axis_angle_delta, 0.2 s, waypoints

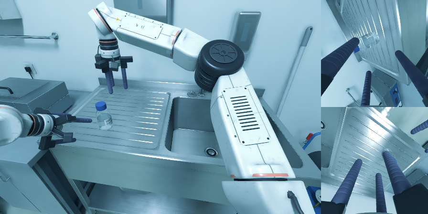R 698 -237 520, 1 0 -100, -55 84 0, 60. L 688 -50 410, 45 -62 -64, -37 52 -77, 100. Camera 125 -52 805, 67 -49 -56, -59 -81 0

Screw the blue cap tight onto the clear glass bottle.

right position: 0.4 0.0 -0.3; rotation: -0.14 0.99 0.01 0.6
left position: 0.3 0.0 -0.3; rotation: 0.40 0.88 -0.27 0.5
